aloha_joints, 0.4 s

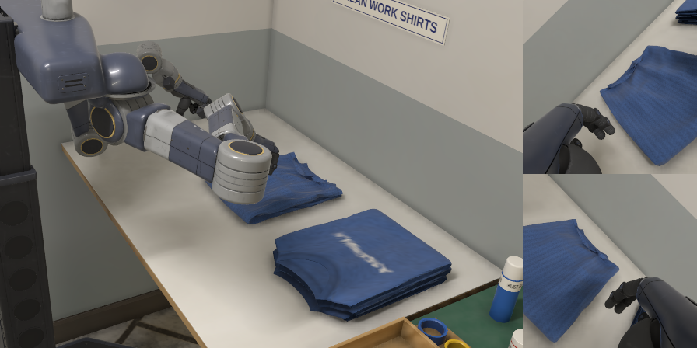R joints 67 87 -98 128 49 -61 60, 424 -177 966, 6 1 -100, 97 22 6, 71, tips 15 4 124, 24 88 125, 6 91 125, -10 40 66, -21 39 60. L joints 33 25 -47 127 16 -103 14, 426 134 967, 6 -2 -100, -97 23 -6, 68, tips 15 -7 124, 23 -88 125, 6 -91 125, -10 -40 67, -22 -39 59. Torso joints 579. Base. Camera -328 -1288 1692, 50 72 -47, 84 -54 7
[0.583, 0.443, -0.818, 2.223, 0.280, -1.791, 0.242, 0.70, 0.015, -0.007, 0.124, 0.023, -0.088, 0.125, 0.006, -0.091, 0.125, -0.010, -0.040, 0.067, -0.022, -0.039, 0.059, 1.167, 1.523, -1.710, 2.242, 0.848, -1.066, 1.041, 0.73, 0.015, 0.004, 0.124, 0.024, 0.088, 0.125, 0.006, 0.091, 0.125, -0.010, 0.040, 0.066, -0.021, 0.039, 0.060, 0.579, 0.000, 0.000, 0.000]

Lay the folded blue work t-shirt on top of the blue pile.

[0.638, 0.229, -0.910, 2.239, 0.126, -1.581, 0.134, 0.46, 0.015, -0.018, 0.124, 0.023, -0.075, 0.126, 0.006, -0.078, 0.125, -0.010, -0.040, 0.067, -0.021, -0.039, 0.059, 1.149, 1.406, -1.840, 2.271, 0.571, -1.045, 1.136, 0.48, 0.016, 0.021, 0.123, 0.024, 0.077, 0.125, 0.006, 0.079, 0.125, -0.010, 0.040, 0.066, -0.021, 0.039, 0.059, 0.580, 0.000, 0.000, 0.000]
